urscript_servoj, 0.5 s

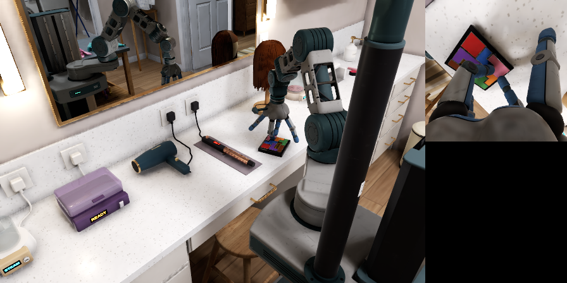R joints 60 -31 31 107 0 42 41, 482 -328 40, 0 0 -100, 34 -94 0, 16, tips 0 -17 157, 109 0 151, 0 17 157, -98 0 156. Torso joints 571. Base. Camera -237 628 774, 64 -54 -54, -66 -75 -4
servoj([1.0401, -0.5354, 0.5394, 1.8646, -0.0047, 0.7371, 0.7195])
rq_move(230)
set_thumb([0.000, -0.017, 0.157])
set_index([0.109, 0.000, 0.151])
set_middle([0.000, 0.017, 0.157])
set_ring([-0.098, 0.000, 0.156])
set_torso([0.571])
set_base([0.000, 0.000, 0.0000])

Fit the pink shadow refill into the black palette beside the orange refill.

servoj([1.0393, -0.5343, 0.5420, 1.8628, -0.0048, 0.7361, 0.7194])
rq_move(206)
set_thumb([0.000, -0.025, 0.158])
set_index([0.123, 0.000, 0.138])
set_middle([0.000, 0.025, 0.158])
set_ring([-0.122, 0.000, 0.140])
